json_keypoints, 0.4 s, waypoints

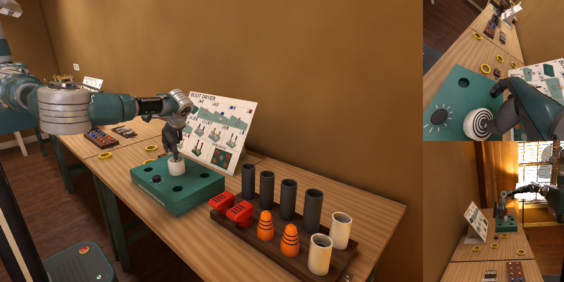R 431 -367 122, 0 -4 -100, 26 97 -4, 64, tips 15 8 124, 24 86 126, 6 86 125, -10 41 66, -22 38 59. Base. Camera -3 -1101 498, 60 70 -37, 74 -67 -5
{"arm": {"points": [431.5, -362.4, 241.7, 420.6, -407.8, 123.5, 442.1, -327.1, 120.1], "thumb": [15.0, 7.7, 123.8], "index": [23.5, 86.3, 125.6], "middle": [6.0, 86.2, 125.3], "ring": [-10.2, 40.6, 66.0], "little": [-21.6, 38.4, 59.1]}, "base": [0.0, 0.0, 0.000]}

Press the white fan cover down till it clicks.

{"arm": {"points": [430.8, -368.1, 250.9, 420.9, -407.0, 130.8, 441.4, -328.8, 131.0], "thumb": [15.1, 9.7, 125.0], "middle": [5.9, 86.1, 125.3], "ring": [-10.2, 40.7, 66.2], "little": [-21.0, 38.5, 58.9]}, "base": [0.1, -0.2, -0.001]}
